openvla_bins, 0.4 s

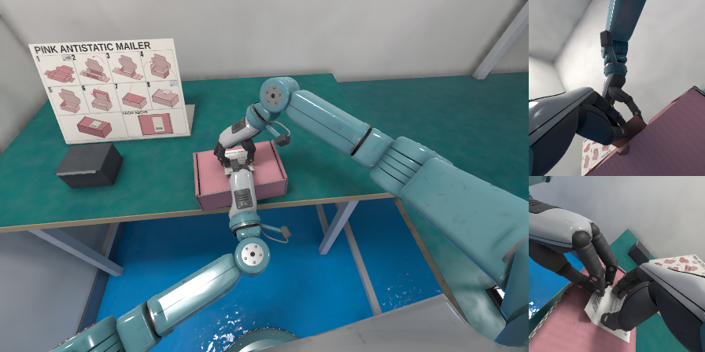R -73 -39 614, -2 59 81, -100 4 -5, 40, tips 15 19 125, 21 74 125, 4 74 125. L -62 -11 577, -21 -38 90, 11 91 41, 1, tips 14 -38 124, 21 -53 125, 4 -54 125. Base. Head -14 52. Camera 546, 0 -62 -78

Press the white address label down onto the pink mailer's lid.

128 128 128 128 128 128 107 128 128 128 128 128 128 128 128 128 130 134 122 128 128 128 41 128 135 127 128 122 128 128 124 128 128 128 128 128 128
